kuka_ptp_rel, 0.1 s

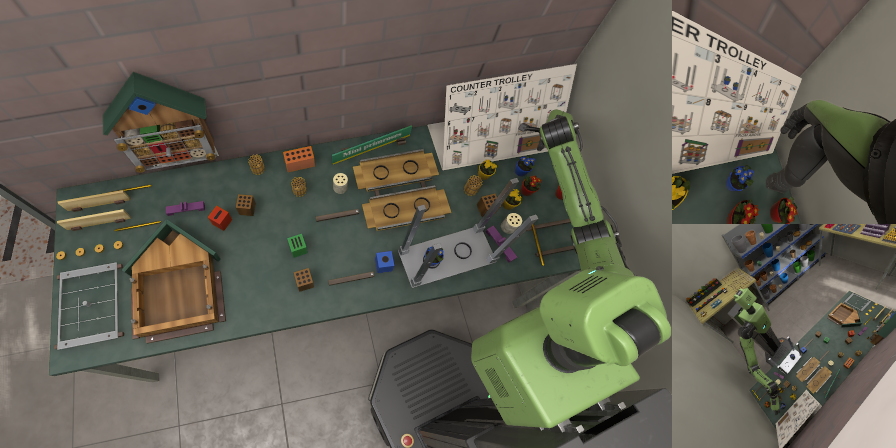R joints 27 38 90 -91 44, 554 -502 233, 1 -16 -99, 57 -81 13, 70, tips 15 4 124, 24 89 125, 6 89 125, -10 40 66. Torso joints 747. Base. Camera 120 377 1381, 35 -16 -92, -42 -91 -1

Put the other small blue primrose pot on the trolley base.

PTP_REL {A1 -0.37, A2 -0.69, A3 -3.23, A4 2.58, A5 1.23}
GRIP(69.5)
